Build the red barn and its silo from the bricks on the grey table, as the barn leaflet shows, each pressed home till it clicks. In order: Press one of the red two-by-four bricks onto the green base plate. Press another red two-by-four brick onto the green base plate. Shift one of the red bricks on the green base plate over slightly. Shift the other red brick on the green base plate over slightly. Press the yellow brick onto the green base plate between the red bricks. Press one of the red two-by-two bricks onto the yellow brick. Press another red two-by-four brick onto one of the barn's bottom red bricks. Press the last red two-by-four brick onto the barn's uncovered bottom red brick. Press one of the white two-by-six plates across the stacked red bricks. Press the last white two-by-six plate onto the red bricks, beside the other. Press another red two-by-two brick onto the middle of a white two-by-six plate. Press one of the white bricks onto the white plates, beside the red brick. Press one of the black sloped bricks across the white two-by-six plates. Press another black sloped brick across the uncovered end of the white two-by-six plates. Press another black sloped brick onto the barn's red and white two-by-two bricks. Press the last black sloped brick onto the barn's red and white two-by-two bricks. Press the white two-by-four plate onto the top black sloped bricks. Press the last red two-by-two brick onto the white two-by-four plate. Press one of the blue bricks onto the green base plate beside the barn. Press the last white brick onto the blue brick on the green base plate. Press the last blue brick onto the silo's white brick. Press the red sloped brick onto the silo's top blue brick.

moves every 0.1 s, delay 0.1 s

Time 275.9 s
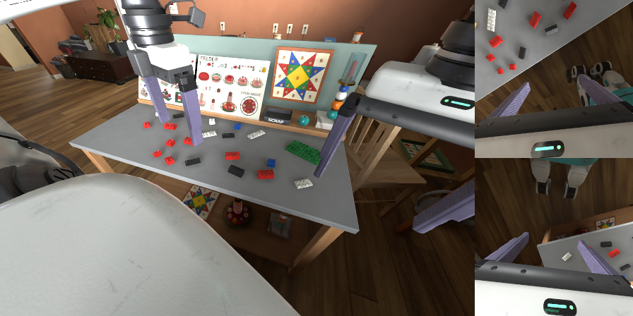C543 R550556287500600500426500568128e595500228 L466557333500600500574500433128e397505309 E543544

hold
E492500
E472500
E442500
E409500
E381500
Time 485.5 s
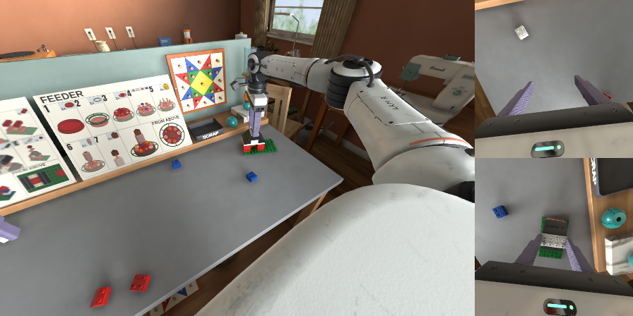C543 R518604401500600500485500599063e560532339 L371590277500600500586500551106e380530203 E463544

R500510500
R500514500
R500518500
R500517500
R500516500
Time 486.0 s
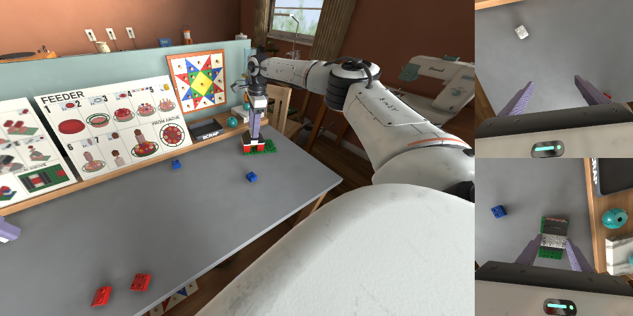C543 R518605402500600501485499599063e560533340 L371590277500600500586500551106e380531203 E463544

hold
hold
R500508500
R500501500499500500511
R500500500
hold
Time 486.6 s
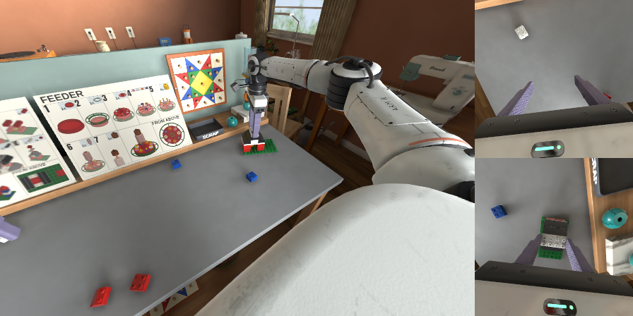C544 R518605401500600500485500599063e560533339 L371590277500600500586500551106e380530203 E463544

hold
hold
R500499500
R500497499
R499489498
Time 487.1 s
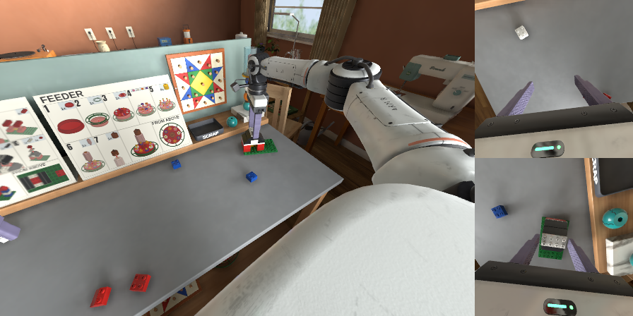C544 R518605401500600500485500599074e560533339 L371590277500600500586500551106e380530203 E463544

R496482493
R484486474500501500500
R473495455500502500500e519490496
R468501445500503500476
R467503443499503500500
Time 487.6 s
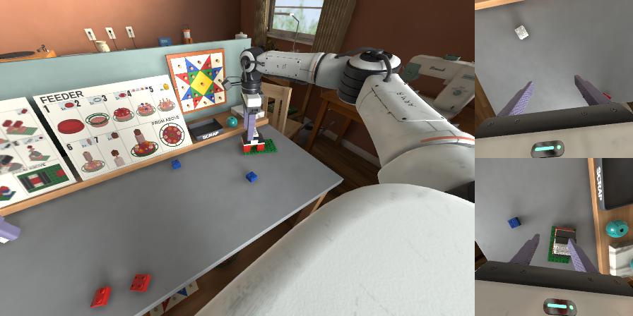C544 R510599388500600501487499599074e566529338 L371590277500600500586500551106e380530203 E463544

R467504443499503500500
R466505442499503500500
R466506442499503500500
R466506442e484495502
R466507443499502501500e479494502
